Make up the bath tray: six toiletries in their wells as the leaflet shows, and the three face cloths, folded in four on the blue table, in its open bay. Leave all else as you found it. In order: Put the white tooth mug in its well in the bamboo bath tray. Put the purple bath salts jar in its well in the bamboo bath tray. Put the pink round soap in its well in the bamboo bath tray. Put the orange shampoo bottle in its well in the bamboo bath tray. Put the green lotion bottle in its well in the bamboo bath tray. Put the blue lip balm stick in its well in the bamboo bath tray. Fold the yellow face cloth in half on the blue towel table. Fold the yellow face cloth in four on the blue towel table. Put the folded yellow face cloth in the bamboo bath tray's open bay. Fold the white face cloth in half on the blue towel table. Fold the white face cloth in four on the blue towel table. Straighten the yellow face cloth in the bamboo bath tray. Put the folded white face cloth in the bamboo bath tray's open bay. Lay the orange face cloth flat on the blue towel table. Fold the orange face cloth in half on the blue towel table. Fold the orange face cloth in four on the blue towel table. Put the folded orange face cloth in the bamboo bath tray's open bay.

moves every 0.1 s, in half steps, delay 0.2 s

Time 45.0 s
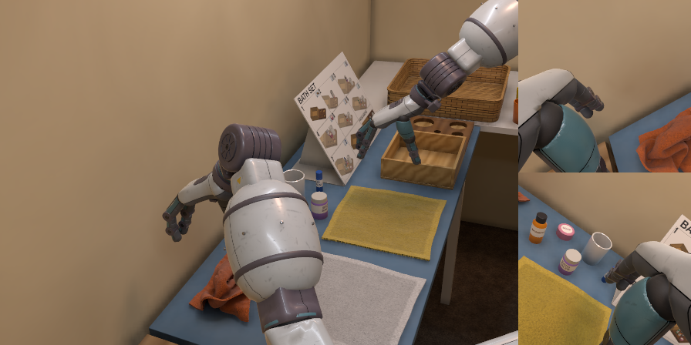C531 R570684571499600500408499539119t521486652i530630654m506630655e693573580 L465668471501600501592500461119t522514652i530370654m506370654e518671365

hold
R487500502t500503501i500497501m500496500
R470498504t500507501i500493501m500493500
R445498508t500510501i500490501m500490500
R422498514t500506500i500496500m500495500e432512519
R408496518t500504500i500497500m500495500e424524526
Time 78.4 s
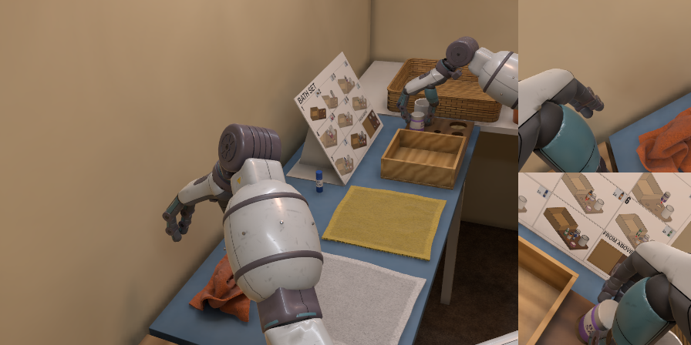C531 R612705665500600500408500539038t522528653i530586654m506586654e720691593 L465668471501600501592500461119t522514652i530370654m506370654e518671365

R499502502
R497506501
R497510501
R497512501
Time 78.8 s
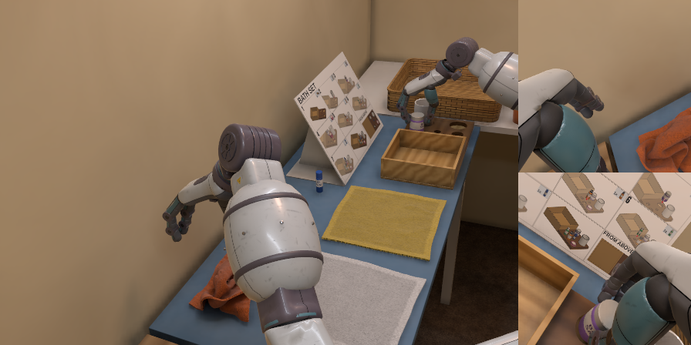C531 R612705665500600500408500539038t522528653i530586654m506586654e720691593 L465668471501600501592500461119t522514652i530370654m506370654e518671365

R500512500
R500510500
R500512500
R500512500
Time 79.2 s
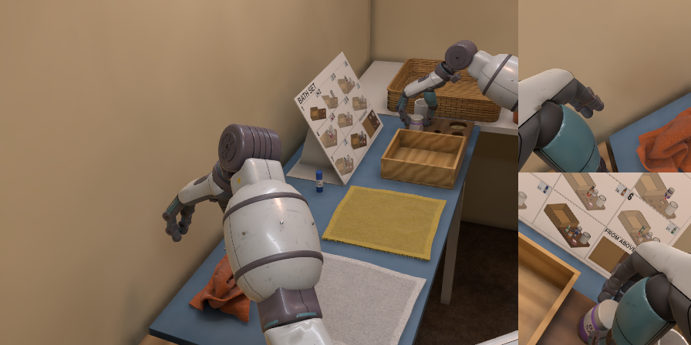C531 R611708665500600500408500539038t522528653i530586654m506586654e720692592 L465668471501600501592500461119t522514652i530370654m506370654e518671365

R500512500
R500512500
R500510500
R500508500
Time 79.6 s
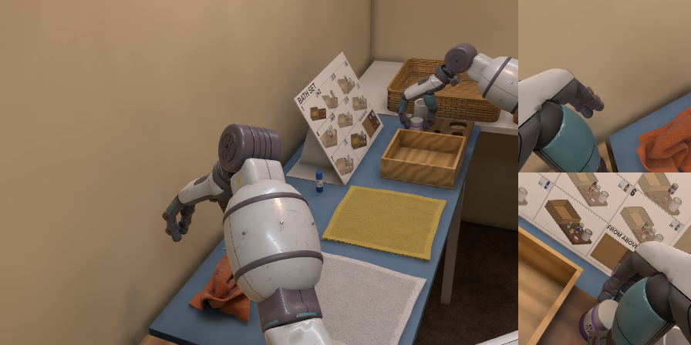C531 R611710665500600500408500539038t522528653i530586654m506586654e720693592 L465668471501600501592500461119t522514652i530370654m506370654e518671365

R500500500
hold
R500500500
hold
hold
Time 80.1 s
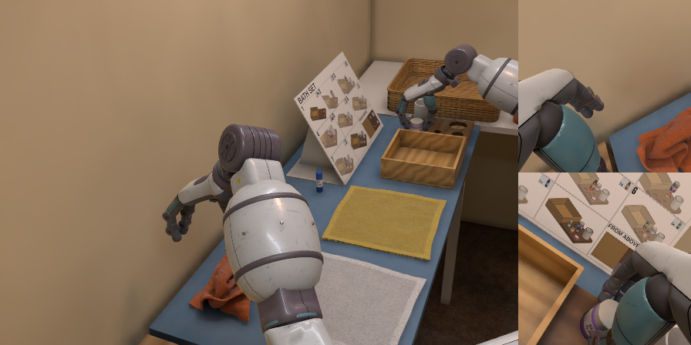C531 R611711665500600500408500539038t522528653i530586655m506586654e720693592 L465668471501600501592500461119t522514652i530370654m506370654e518671365

hold
Rt501505500i500496500m500498500
Rt501502500i500499500m500499500
Rt500499500i500501500m500501500
hold
Rt500499500i500501500m500501500
Rt500499500i500501500m500501500
Rt500497500i500503500m500503500
Rt500494500i500507500m500507500
Rt500493500i500508500m500508500
Ri500506500
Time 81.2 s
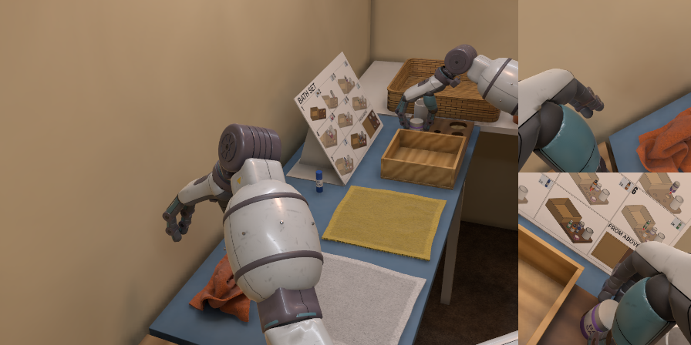C531 R611711665500600500408500539045t522524653i530589655m506590654e720694592 L465668471501600501592500461119t522514652i530370654m506370654e518671365

Rt500498500
hold
hold
hold
R500478500t500498500i500503500m500503501
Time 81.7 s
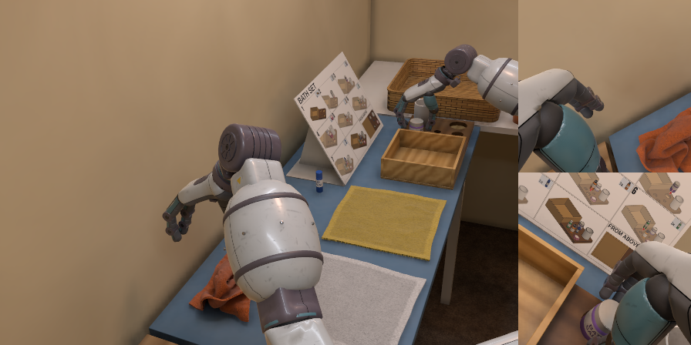C531 R611711665500600500408500539057t522519653i530597655m506597654e720694592 L465668471501600501592500461119t522514652i530370654m506370654e518671365

R499454497t500494500i500506500m500506501
R497422494t500491500i500509500m500509500
R494408485
R480412462
R466438433
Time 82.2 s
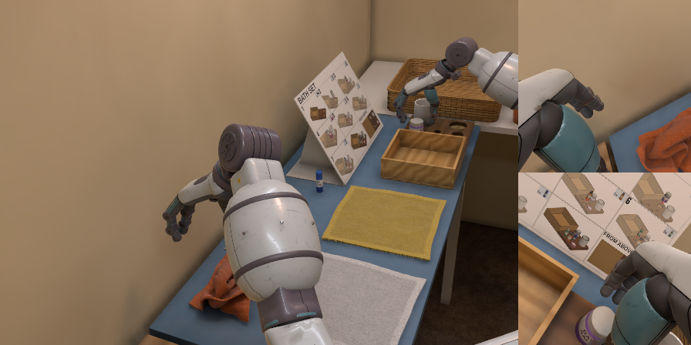C531 R611700665500600500408500539072t521512653i530604655m506604655e719688595 L465668471501600501592500461119t522514652i530370654m506370654e518671365

R455470413
R451488407
R451500402
R451500402
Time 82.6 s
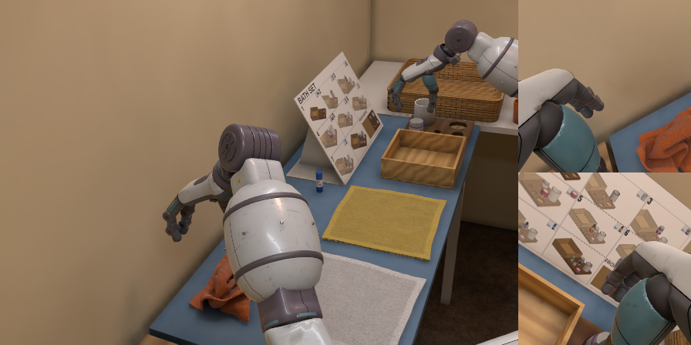C531 R604689651500600501408500539076t521510653i530606655m506606654e718685596 L465668471501600501592500461119t522514652i530370654m506370654e518671365

R450500401
R450500401
R450500401
R449500403
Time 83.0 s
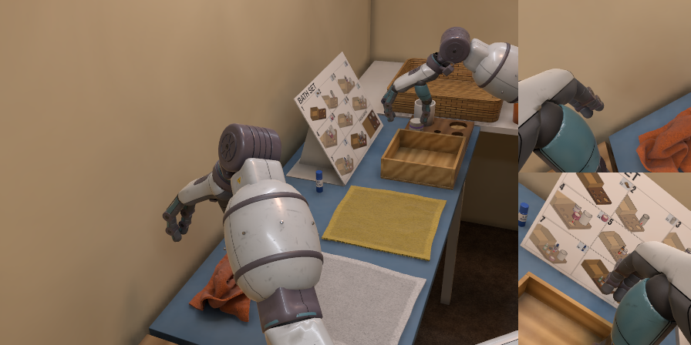C531 R594689631500600501408500539076t521510653i530606655m506606654e718683597 L465668471501600501592500461119t522514652i530370654m506370654e518671365

R450500404e492438518
R451500402e488420521
R450500401e487396523
R449500403e477368521
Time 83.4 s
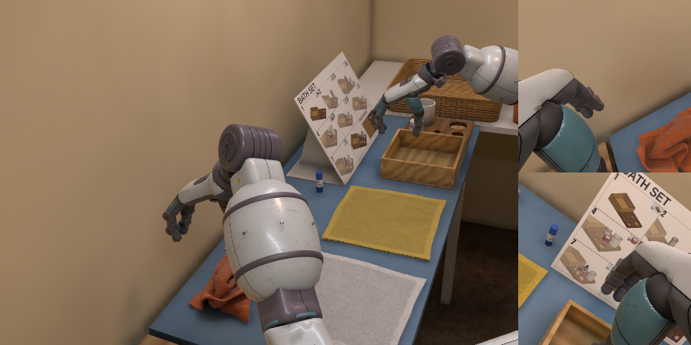C531 R584689612500600501408500539076t521510653i530606655m506606654e716671600 L465668471501600500592500461119t522514652i530370654m506370654e518671365

R452500421
R457498437
R457500446e457352499
R446502449e437356495
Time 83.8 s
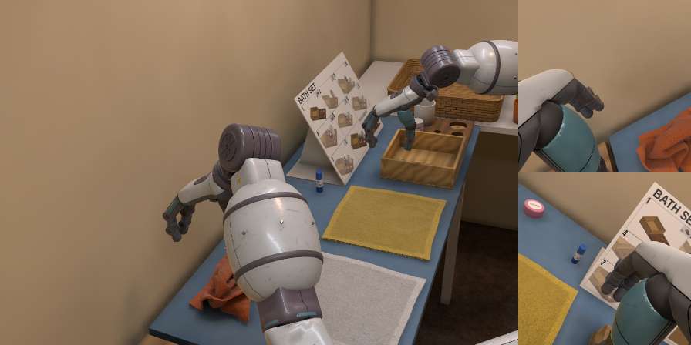C531 R575689595501600501408500539076t521510653i530606655m506606654e712649604 L465668471501600500592500461119t522514652i530370654m506370654e518671365

R432504453497498501500e414366491
R416502458e397376488
R403504464499496502500e378398485
R394504469e373416482
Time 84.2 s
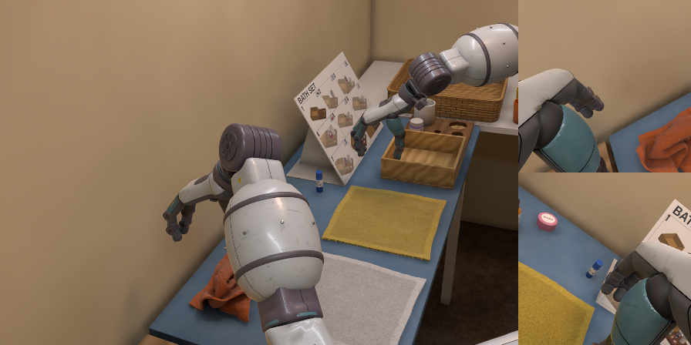C531 R563689584501600500408501538076t521510653i530606655m506606654e695612602 L465668471501600500592500461119t522514652i530370654m506370654e518671365

R390506471499496502500e371438481
R389504473499496502500e378466485
R388504475499496502500
R390506476
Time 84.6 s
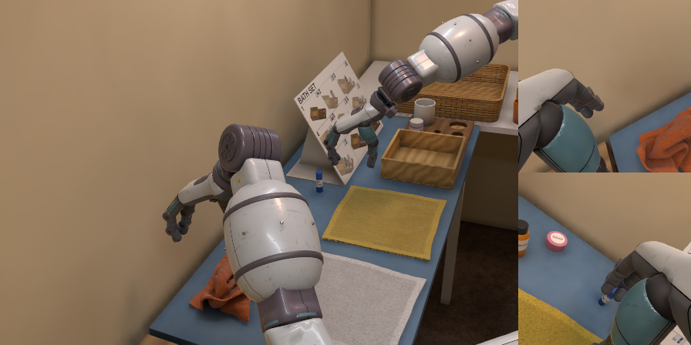C531 R543691577501600500407501536076t521510653i530606655m506606654e669598598 L465668471501600500592500461119t522514652i530370654m506370654e518671365

R388504475501496503500
R389504473
R389504473501496503500e397508475
R389506473500496504500e406544491
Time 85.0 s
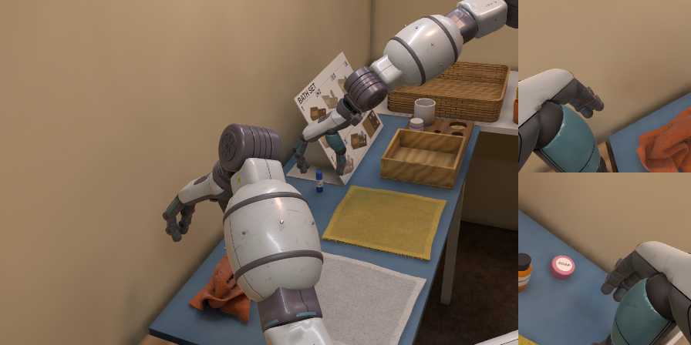C531 R521692572502600500406502534076t521510653i530606655m506606654e645594592 L465668471501600500592500461119t522514652i530370654m506370654e518671365

R391512474498496503500e411566499
R402526475499496502500e418576500
R421552474e428582501
R445570476e443584505
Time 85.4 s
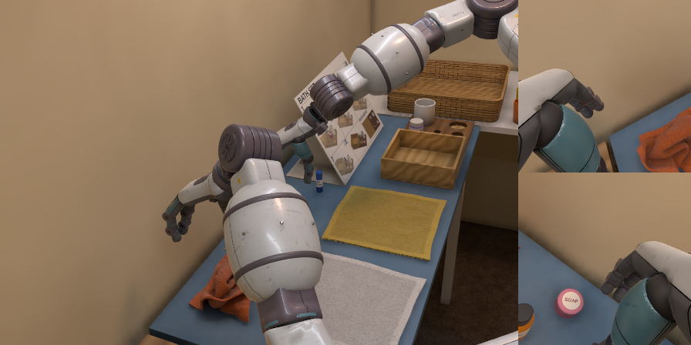C531 R500694566501600500405501532076t521510653i530606655m506606654e627604590 L465668471500600500592500461119t522514652i530370654m506370654e518671365

R469570481e463564505
R488550489
R497524496
R500506500
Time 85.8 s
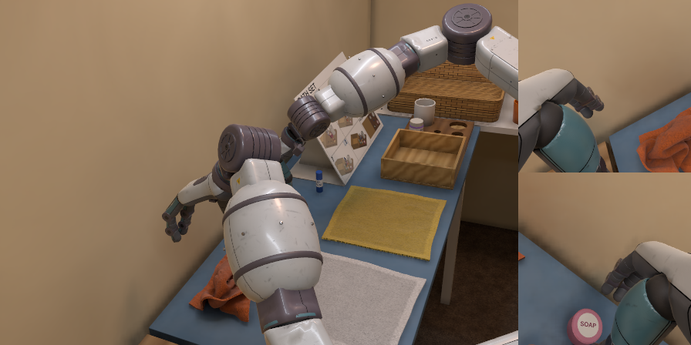C531 R490706561502600500405502531076t521510653i530606655m506606654e618616591 L465668471501600501592500461119t522514652i530370654m506370654e518671365

hold
hold
hold
hold
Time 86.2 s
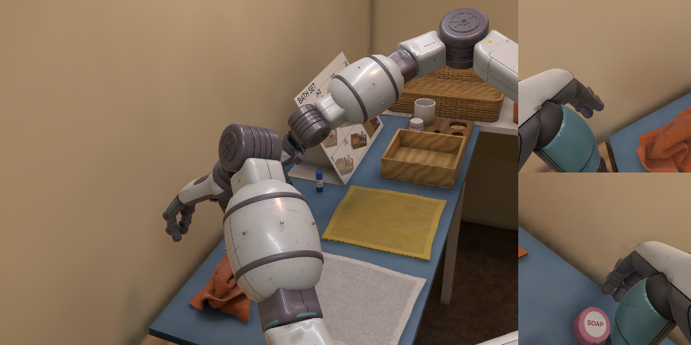C531 R490708561501600500405501531076t521510653i530606655m506606654e618617591 L465668471501600501592500461119t522514652i530370654m506370654e518671365

R500506500t500505500i500498500m500497500
R498512499t500503500i499500500m499500500
R498522499t500506500i500498500m500499500
R497526501499500502500t500501500m500499500
R499530502t500499500i501500500m500500501
